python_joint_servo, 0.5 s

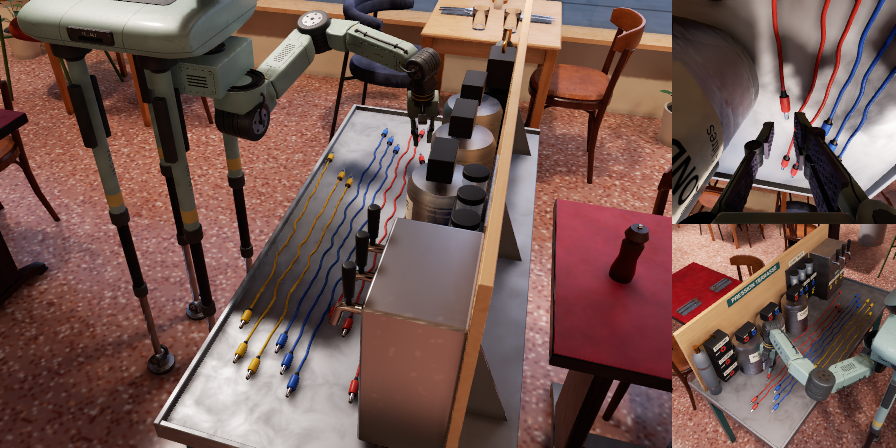R joints -81 109 87 107 -96 -92 -128, 662 256 85, 3 24 -97, -98 -18 -8, 25. Torso joints 570. Base. Camera 880 -1229 922, -24 75 -62, 95 31 0
arm.servo_j([-1.406, 1.905, 1.515, 1.867, -1.677, -1.602, -2.229])
arm.gripper.move(0.025)
torso.move(0.570)
base.move(0.000, 0.000, 0.000)

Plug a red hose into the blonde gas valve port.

arm.servo_j([-1.360, 1.851, 1.580, 1.897, -1.612, -1.568, -2.349])
